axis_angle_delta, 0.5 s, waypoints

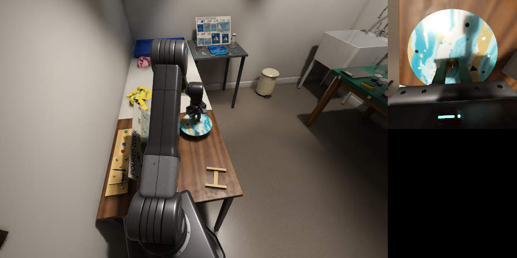R 559 -344 73, 0 0 -100, -15 99 0, 26. Base. Camera -95 -35 775, 62 -28 -73, -41 -91 0

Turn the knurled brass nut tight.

position: 0.0 0.0 0.0; rotation: 0.00 0.00 1.00 60.2
base: 0.0 0.0 0.0
